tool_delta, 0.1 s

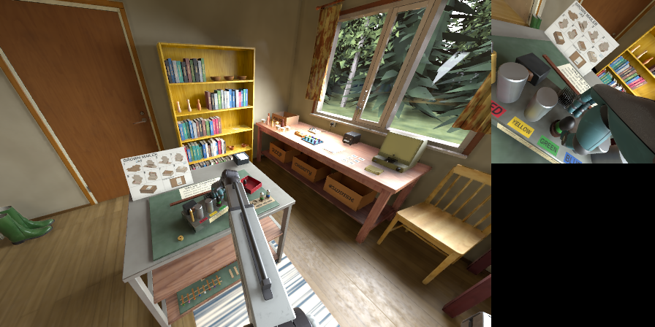R -165 673 741, 0 100 1, -70 0 72, 35, tips 15 23 122, 24 72 123, 6 73 123, -9 31 78, -19 32 71. Base. Camera 797, 0 51 86, 100 0 0

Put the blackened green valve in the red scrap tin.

R501500510500500500491t500504500i500495500m500495500r500500500l501500500 B500500500
